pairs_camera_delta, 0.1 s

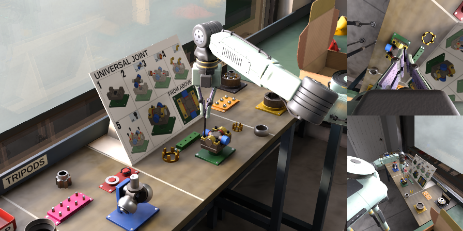R 98 -16 1471, 0 88 48, -99 -6 11, 4. Base. Camera 876, 0 -87 -49

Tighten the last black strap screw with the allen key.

position x=+0 y=+5 z=+3 rotation rx=+0.1 ry=-2.3 rz=-1.3 grip=-4 | base forward=+0 left=+0 turn_left=+0.0
